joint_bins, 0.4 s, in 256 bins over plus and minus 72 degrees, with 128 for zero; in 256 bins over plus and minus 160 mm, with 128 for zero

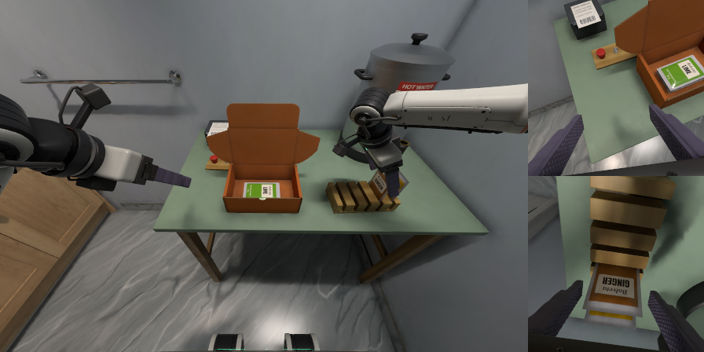R joints 107 38 -118 91 -98 96 -43, 511 -356 104, 2 -53 -85, 100 4 0, 100. L joints 41 51 -19 137 -117 106 39, 441 236 182, 54 -15 -83, -26 -96 0, 100. Torso joints 296. Base. Head 0 46. Camera 151 0 486, 70 0 -72, 0 -100 0

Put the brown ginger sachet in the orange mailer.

128 128 128 128 128 128 128 123 128 128 128 128 128 128 128 199 128 128 128 128 128 128
